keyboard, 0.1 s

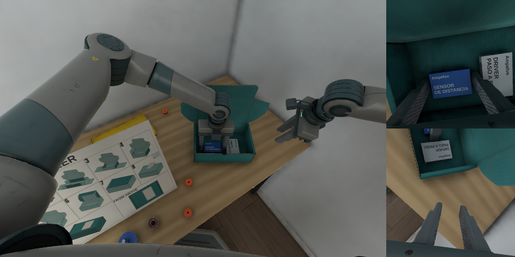R 325 535 369, -10 96 26, 35 -21 91, 35. L 84 665 394, 0 100 0, 100 0 -1, 85. Base. Head 5 53. Camera 1484, 0 80 60, 100 0 0

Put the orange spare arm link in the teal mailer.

L> a5 r28 s1 z3
